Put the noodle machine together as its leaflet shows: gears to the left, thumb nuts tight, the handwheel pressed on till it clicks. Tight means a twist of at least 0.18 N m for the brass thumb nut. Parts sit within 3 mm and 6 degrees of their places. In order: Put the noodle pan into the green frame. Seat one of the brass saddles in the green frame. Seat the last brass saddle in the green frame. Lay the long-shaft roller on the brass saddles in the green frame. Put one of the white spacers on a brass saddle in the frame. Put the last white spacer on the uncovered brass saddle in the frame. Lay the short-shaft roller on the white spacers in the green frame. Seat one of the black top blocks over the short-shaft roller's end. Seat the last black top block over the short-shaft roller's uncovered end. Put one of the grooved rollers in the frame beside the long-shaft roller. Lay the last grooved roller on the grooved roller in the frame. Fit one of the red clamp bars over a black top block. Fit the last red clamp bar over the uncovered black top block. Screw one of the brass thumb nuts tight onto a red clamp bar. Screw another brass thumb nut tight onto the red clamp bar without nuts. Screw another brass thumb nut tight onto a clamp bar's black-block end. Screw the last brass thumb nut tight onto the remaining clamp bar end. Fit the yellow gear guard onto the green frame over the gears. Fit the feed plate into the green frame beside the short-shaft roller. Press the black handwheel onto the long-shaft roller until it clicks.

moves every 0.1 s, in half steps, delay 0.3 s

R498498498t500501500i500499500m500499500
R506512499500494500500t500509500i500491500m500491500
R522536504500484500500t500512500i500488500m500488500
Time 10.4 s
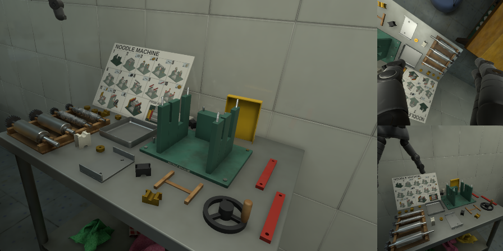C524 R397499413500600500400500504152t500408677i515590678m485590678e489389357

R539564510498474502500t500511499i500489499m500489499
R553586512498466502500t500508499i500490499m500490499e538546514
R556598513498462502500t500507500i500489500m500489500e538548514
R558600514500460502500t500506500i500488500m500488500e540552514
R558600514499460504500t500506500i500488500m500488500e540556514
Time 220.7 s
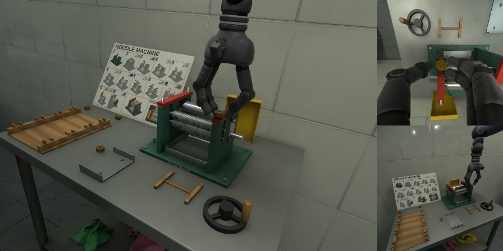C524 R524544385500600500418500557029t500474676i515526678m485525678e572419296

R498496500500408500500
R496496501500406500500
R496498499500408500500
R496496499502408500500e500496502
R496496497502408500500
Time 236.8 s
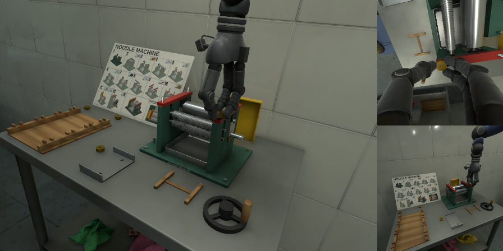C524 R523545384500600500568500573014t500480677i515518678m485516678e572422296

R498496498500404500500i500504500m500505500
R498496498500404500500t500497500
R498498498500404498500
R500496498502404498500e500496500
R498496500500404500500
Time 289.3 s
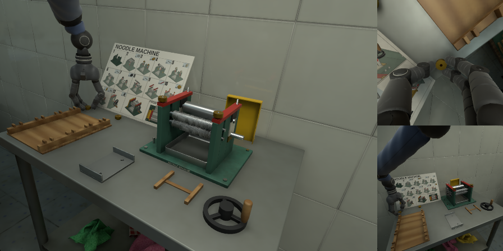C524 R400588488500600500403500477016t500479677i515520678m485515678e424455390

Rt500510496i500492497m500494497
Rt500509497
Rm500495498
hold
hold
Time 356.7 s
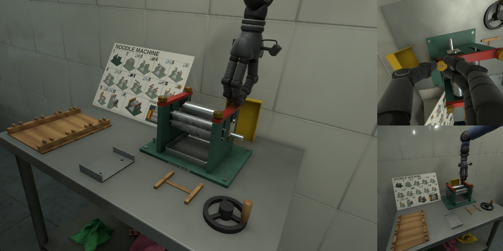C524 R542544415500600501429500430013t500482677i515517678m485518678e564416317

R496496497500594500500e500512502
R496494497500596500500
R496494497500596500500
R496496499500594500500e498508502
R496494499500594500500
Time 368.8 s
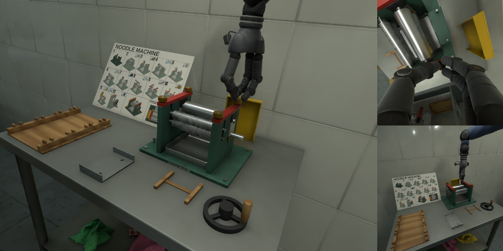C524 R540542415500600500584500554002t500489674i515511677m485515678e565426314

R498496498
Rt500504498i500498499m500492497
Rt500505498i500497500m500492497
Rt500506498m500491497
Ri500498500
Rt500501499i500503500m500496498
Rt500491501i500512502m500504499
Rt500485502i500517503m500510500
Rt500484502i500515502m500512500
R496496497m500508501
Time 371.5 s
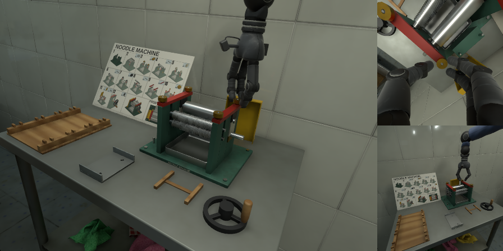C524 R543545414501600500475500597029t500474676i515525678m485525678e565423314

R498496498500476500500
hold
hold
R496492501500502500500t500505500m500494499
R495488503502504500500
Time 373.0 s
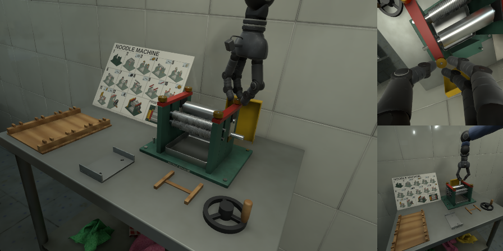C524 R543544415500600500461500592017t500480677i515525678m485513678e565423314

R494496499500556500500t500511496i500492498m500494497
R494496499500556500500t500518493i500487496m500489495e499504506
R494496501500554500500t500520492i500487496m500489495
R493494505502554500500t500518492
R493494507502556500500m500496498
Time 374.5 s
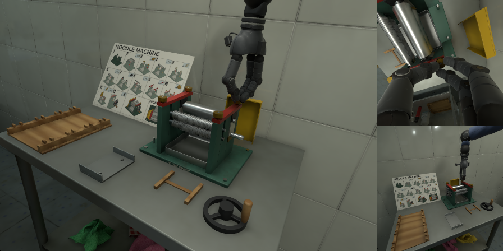C524 R542543414500600500584500554000t500487674i515515675m485501674e565427314

R497504505502500498500
Rt500512495i500494498m500496497
R498496500500500500500
hold
R498498500
hold
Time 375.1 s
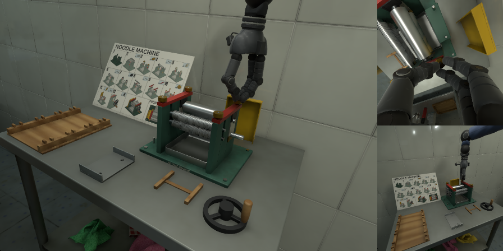C524 R542543414499600499587501549000t500488674i515514675m485501675e565427314

hold
R498496498500500500500
hold
hold
hold
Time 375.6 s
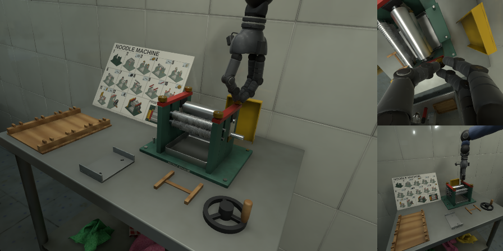C524 R542543414499600499587501549000t500489674i515515676m485501675e565427314

hold
R498496498
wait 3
Rt500504498i500498499m500503500
Rt500492501i500505501m500515502
Rt500485502i500510502m500520503
Rt500485503i500511503m500521504
Rt500490502i500506502
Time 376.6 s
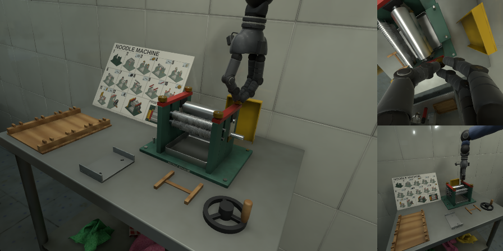C524 R542543414499600499587501549000t500489674i515515676m485502674e565426313

R496496497m500506501
Rt500499500
hold
hold
hold
hold
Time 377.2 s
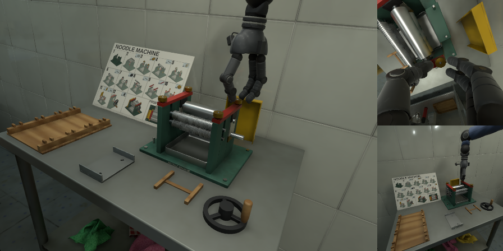C524 R542543414499600499587501549029t500474676i515525678m485525678e565426313

R496496499502500498500
R496496499503498496500
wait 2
R495502505500494500500
R494508511500484500500
R495506507500452500500
R496502501502422500500
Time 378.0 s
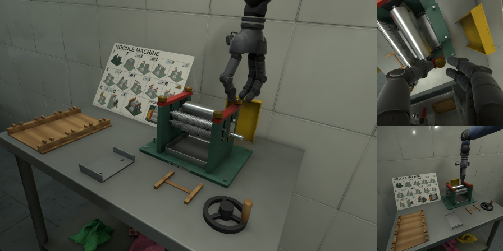C524 R542543414500600500587500550029t500474676i515525678m485525678e565426313

R498498498502408500500e499492504
R499496496500406500500
R500494498500406500500
R500496498500406500500
R500496498500404500500e497490505
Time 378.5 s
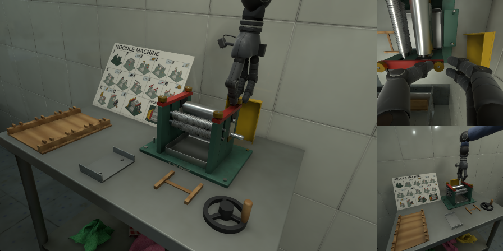C524 R541545416500600500558500582029t500473676i515525678m485525678e564426315

R498496498502406500500
R498496500502412500500
R498498498500422498500
R498496500500448498500
R498496498500478500500
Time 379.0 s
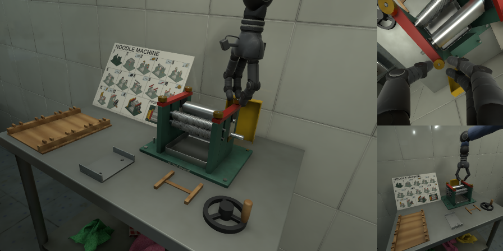C524 R542544416500600500463500593029t500473676i515525678m485525678e564423315

R498496498
hold
Ri500499500m500498500
R497494495t500504500i500494500m500494500
R496492489500502500500
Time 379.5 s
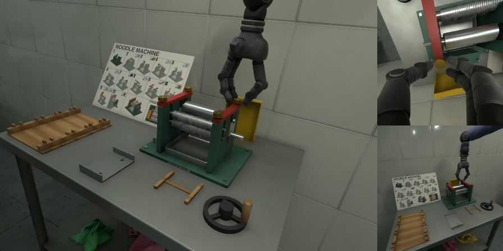C524 R542545416500600500430500571029t500473676i515525678m485525678e564423315

R496492489500504500500t500504501i500494500m500494500
R497494493500506500500t500504501i500494500m500494500
R498496498500512500500t500505500i500494500m500494500e497498505
R498496498500520500500t500506500i500494500m500499500
R499498496500544500500t500502499i500498499m500497499
R497498495500572500500t500509496i500493497m500492497
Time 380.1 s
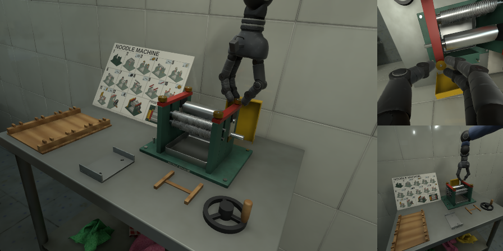C524 R542544414500600500432500573018t500478677i515518678m485518679e565423314

R497498495500584500500t500516493i500489495m500485494
R498498498500580498500t500519491i500487494m500481492e499508506
R500498498498570498500t500518492i500489495
R500496498500564500500t500516493
R500498498500560500500t500515494i500492497
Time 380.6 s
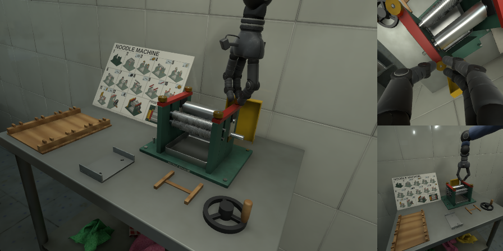C524 R541544414500600500474499597012t500481676i515513678m485518679e565424314

R501504494500556500500t500508497m500490496
R499504494500556500500m500489496
R499506494500558500500t500508497i500493497e497508505
R501506494500550500500m500487495
R501506494500534500500t500509497i500494497m500486495
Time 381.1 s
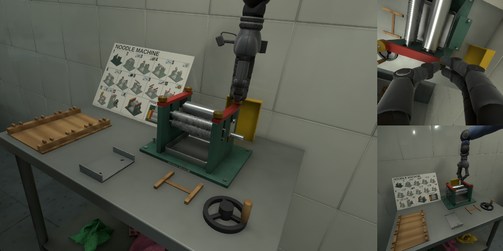C524 R541543415500600500532500595000t500489673i515509676m485514677e565425314

R502506492498524500500
R501506494498520500500
R501506494500520498500
R502506492500520498500
R498496498500500500500
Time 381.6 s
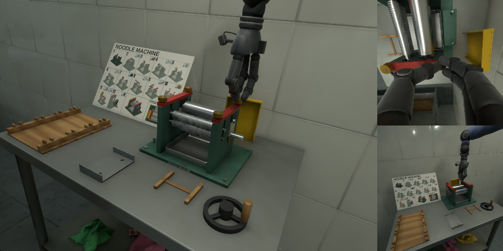C524 R540543415500600500565500576000t500491673i515506676m485516678e565426314

hold
hold
hold
hold
Rt500508496
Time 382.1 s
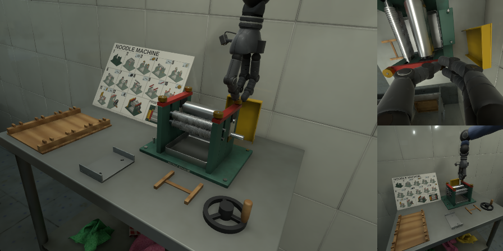C524 R540543415500600500570500572000t500490673i515505675m485515678e565426314

Rt500505497i500500499m500489495
Rt500496500i500509501m500498498
Rt500486503i500518503m500507500
Rt500483504i500520504m500510500
Rt500483504i500521505m500511501
Rt500493501i500509501m500506500
Ri500502500m500502500
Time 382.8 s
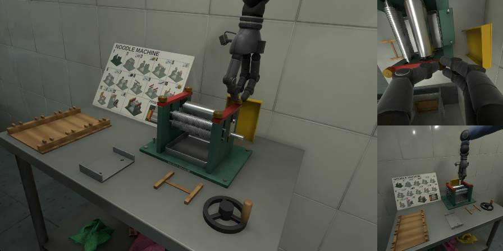C524 R540543415500600500570500572011t500483675i515514676m485518677e565426314

hold
hold
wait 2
R499496496500494500500t500501500
R501496496500482500500t500504499i500497499m500497499
R501498496500452498500t500501500i500499500m500501500
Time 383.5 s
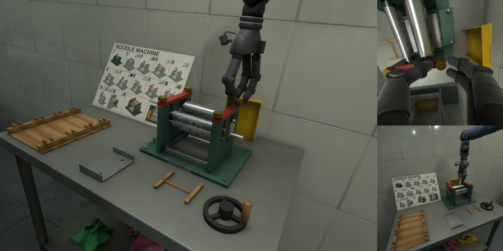C524 R540543415500600500570500572031t500473677i515526678m485526678e565426314

R499500496500424498500m500499500
R499500496500410500500m500500501e496492507
R498500498500406500500
R500498500502406500500
R500498498500406500500
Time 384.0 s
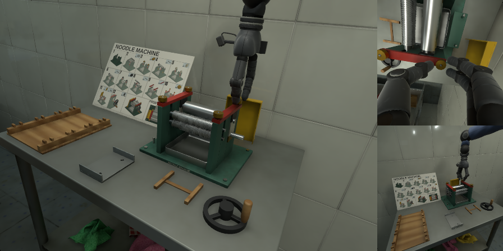C524 R541543414500600500534500594029t500474676i515525678m485525678e565426314

R500494498500406500500e498494508
R498494500500406500500
R500496498500406500500
R500494500502408500500e497490505
R498498500502414500500
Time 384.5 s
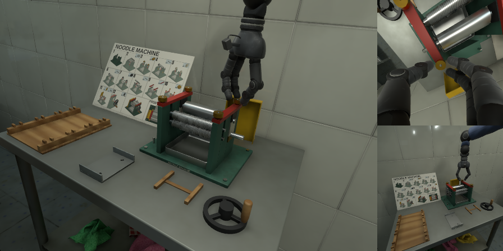C524 R541544415500600500447500585029t500474676i515525678m485525678e565423314

R498496500500422500500
R498498498500444498500
R498496500500474498500
R496496497500494500500
hold
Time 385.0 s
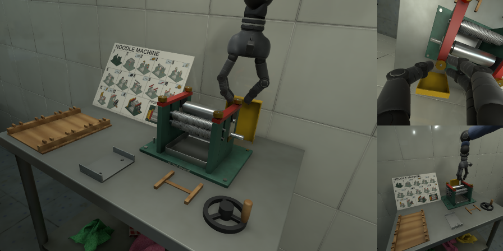C524 R542543415500600500402500522029t500474676i515525678m485525678e564421315

hold
R498502498
R498506498
hold
R496498497
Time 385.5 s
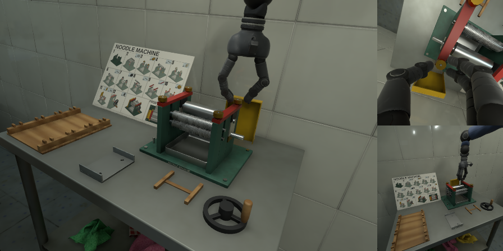C524 R542543415500600500401500516029t500474676i515525678m485525678e565421315

hold
hold
hold
Rt500505500i500495500m500494500
R498494500
Ri500495500m500494500
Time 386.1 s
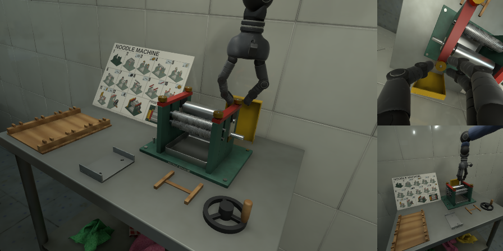C524 R542545415500600500401500516029t500474676i515525678m485525678e564422315

Rt500505500i500495500m500494500
Rt500505500i500495500m500494500
Rt500499500i500499500m500494500
Rt500506497i500495498m500495497
Rt500513494i500490496m500490495
